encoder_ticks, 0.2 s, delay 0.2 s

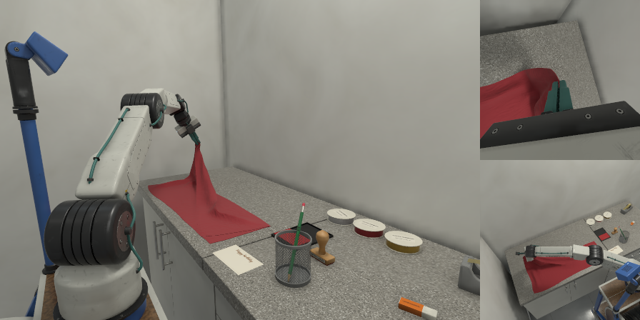R joints -60 53 41 -24 61 -19, 756 704 205, 53 20 -83, 85 -14 51, 2. Camera 222 -655 402, 49 85 -20, 86 -50 -3
1369,2650,2513,1775,2739,1837,2

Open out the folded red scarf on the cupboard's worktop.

1408,2653,2601,1748,2534,1690,2
